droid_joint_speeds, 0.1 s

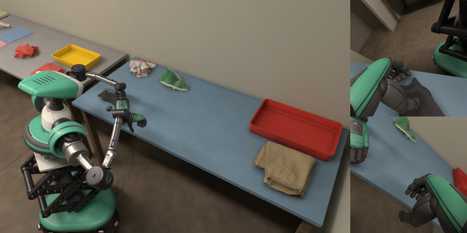R joints 85 85 -43 134 91 -75 25, 446 -231 168, -1 0 -100, 90 43 0, 40, tips 15 19 124, 21 74 125, 4 75 126, -12 75 122, -28 77 109. L joints 104 41 -92 103 117 -70 -57, 445 45 16, -4 8 -100, 42 91 6, 54, tips 15 -11 124, 21 -81 125, 4 -80 124, -12 -82 122, -27 -84 109. Torso joints 126. Base. Camera 78 -1316 1296, 37 63 -68, 85 -53 -3

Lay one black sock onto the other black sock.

[0.00, -0.01, 0.00, 0.01, 0.00, -0.01, 0.01, 0.58, 0.000, 0.000, 0.000, 0.000, 0.000, 0.000, 0.000, 0.000, 0.000, 0.000, 0.000, 0.000, 0.000, 0.000, 0.000, -0.10, 0.11, 0.08, -0.03, 0.15, 0.02, -0.16, 0.54, 0.000, 0.000, 0.000, 0.000, 0.000, 0.000, 0.000, 0.000, 0.000, 0.000, 0.000, 0.000, 0.000, 0.011, 0.000, 0.000, 0.000, 0.000, 0.00]
